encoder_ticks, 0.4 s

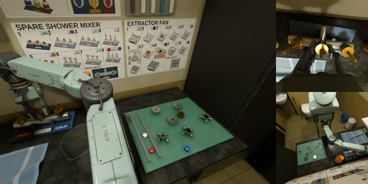R joints 1 106 -85 64 -77 101 -126, 751 337 88, -1 0 -100, 19 -98 0, 36. Torso joints 601. Base. Head -13 34. Camera 242 -21 489, 80 -19 -56, -23 -97 0
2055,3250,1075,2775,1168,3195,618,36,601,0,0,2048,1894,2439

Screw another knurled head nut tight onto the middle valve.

2054,3268,1044,2771,1195,3179,1147,25,601,0,0,2048,1896,2439
